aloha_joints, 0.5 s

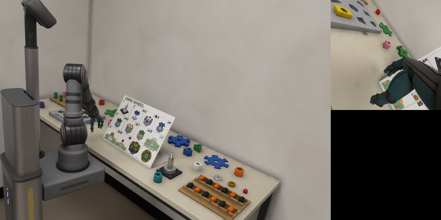R joints -79 9 -27 131 -57 13 79, 329 296 882, 0 0 -100, 89 45 -1, 60, tips 12 3 104, 17 75 106, 3 76 105. Torso joints 507. Base. Camera -433 -1097 1597, 64 69 -33, 75 -64 13
[-1.375, 0.151, -0.476, 2.293, -0.994, 0.234, 1.374, 0.74, 0.012, 0.003, 0.104, 0.017, 0.075, 0.106, 0.003, 0.076, 0.105, 0.507, 0.000, 0.000, 0.000]

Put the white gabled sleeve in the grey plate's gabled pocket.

[-1.376, 0.152, -0.476, 2.292, -0.994, 0.234, 1.375, 0.75, 0.012, 0.002, 0.104, 0.017, 0.075, 0.106, 0.003, 0.076, 0.105, 0.507, 0.020, -0.153, 0.047]
